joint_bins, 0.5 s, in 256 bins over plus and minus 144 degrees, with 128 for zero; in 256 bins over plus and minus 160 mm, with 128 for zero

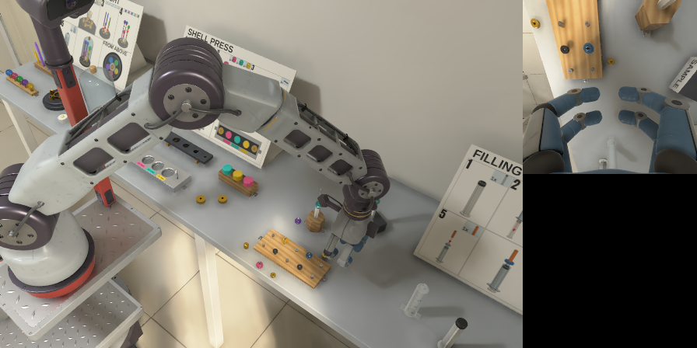R joints -42 46 84 0 50 -48, 772 433 868, 0 0 -100, 1 100 0, 23, tips 18 -20 131, 18 19 131, -18 19 131, -18 -19 130. Torso joints 385. Camera 965 -155 1697, -43 57 -71, 79 62 2

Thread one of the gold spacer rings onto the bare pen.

126 128 130 128 126 87 47 128 128 128 128 128 128 128 128 128 128 128 128 128
